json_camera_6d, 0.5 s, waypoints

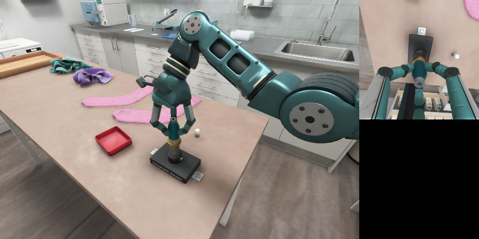R -16 24 484, 3 80 59, 85 -33 41, 26, tips 0 -22 152, 19 11 152, -17 10 152. Base. Camera 460, -2 -80 -60
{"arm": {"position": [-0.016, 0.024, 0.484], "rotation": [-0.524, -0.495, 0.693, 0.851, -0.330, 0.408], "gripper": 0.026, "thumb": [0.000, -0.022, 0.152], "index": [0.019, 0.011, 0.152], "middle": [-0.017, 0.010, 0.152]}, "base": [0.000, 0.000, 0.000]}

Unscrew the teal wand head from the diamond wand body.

{"arm": {"position": [-0.016, 0.024, 0.483], "rotation": [-0.910, -0.234, 0.343, 0.415, -0.550, 0.725], "gripper": 0.011, "thumb": [0.000, -0.008, 0.146], "index": [0.002, 0.002, 0.143], "middle": [-0.001, 0.001, 0.143]}, "base": [0.000, 0.000, 0.000]}
